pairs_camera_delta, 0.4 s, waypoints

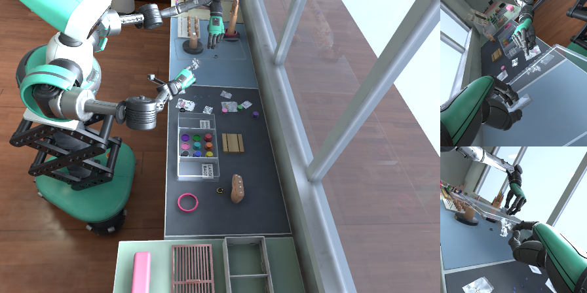R -155 -318 1483, 13 -2 99, 59 -80 -9, 0, tips 33 78 95, 29 110 121, 5 40 64, -10 38 58, -22 37 54. L -48 -509 1565, -14 62 77, -8 -78 62, 7, tips 16 -35 124, 24 -58 126, 6 -57 124, -10 -43 56, -22 -42 51. Base. Camera 1827, 14 -61 -78

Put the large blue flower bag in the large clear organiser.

R: position x=+0 y=+0 z=+0 grip=+71 thumb thumb_x=-12 thumb_y=-80 thumb_z=+32 index index_x=-5 index_y=-4 index_z=+4 middle middle_x=+1 middle_y=+57 middle_z=+62 ring ring_x=+0 ring_y=+1 ring_z=+5 little little_x=+0 little_y=+1 little_z=+4 | L: position x=+0 y=+0 z=+0 grip=-7 thumb thumb_x=+2 thumb_y=-17 thumb_z=-6 index index_x=-1 index_y=+9 index_z=-3 middle middle_x=+0 middle_y=+9 middle_z=-5 ring ring_x=+0 ring_y=+1 ring_z=+0 little little_x=+1 little_y=+1 little_z=+0 | base forward=+0 left=+0 turn_left=+0.0
